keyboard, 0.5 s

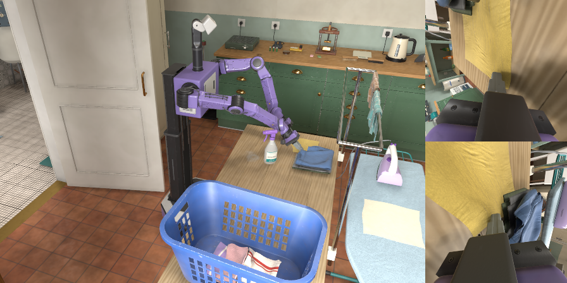R 543 1212 1850, 67 70 -24, 66 -72 -24, 0. L 529 1216 2016, 64 73 -23, -69 68 25, 0. Base. Camera 2032, 0 53 85, 100 1 0

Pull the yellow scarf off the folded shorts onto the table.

R> d6 s1 L> a13 w9
